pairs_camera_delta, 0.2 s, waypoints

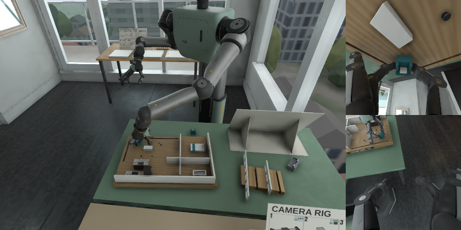R -274 -232 1423, -14 98 -14, -98 -11 19, 56, tips 0 -37 145, 23 98 133, 0 36 147, -23 100 132. L -205 154 1177, -26 54 80, -74 42 -52, 29, tips 0 25 145, 23 -92 138, 0 -22 146, -23 -99 132. Base. Camera 868, -3 -81 -59

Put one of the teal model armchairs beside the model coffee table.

R: position x=-1 y=+0 z=+0 rotation rx=+0.0 ry=-0.1 rz=+0.1 grip=+1 thumb thumb_x=+0 thumb_y=-1 thumb_z=+0 index index_x=+0 index_y=+4 index_z=-4 middle middle_x=+0 middle_y=+2 middle_z=+0 ring ring_x=+0 ring_y=+5 ring_z=-4 | L: position x=+1 y=+1 z=+1 rotation rx=+0.0 ry=-0.1 rz=-0.2 grip=+9 thumb thumb_x=+0 thumb_y=+6 thumb_z=+0 index index_x=+0 index_y=-2 index_z=-1 middle middle_x=+0 middle_y=-6 middle_z=+0 ring ring_x=+0 ring_y=+0 ring_z=+0 | base forward=+0 left=+0 turn_left=+0.0
